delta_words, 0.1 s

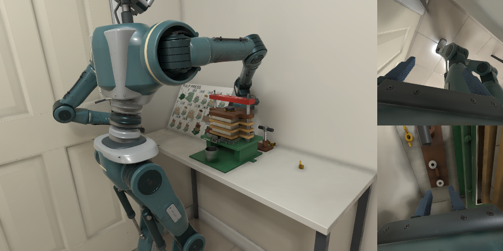R 249 379 1147, 1 100 -1, -77 0 -64, 38. L -299 524 1143, 4 99 -10, 83 -9 -55, 110. Base. Camera 1239, -2 30 95, 100 7 0

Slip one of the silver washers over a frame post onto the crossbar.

R left 1 down 14 away 1 cw 1 L right 0 tipaway 0
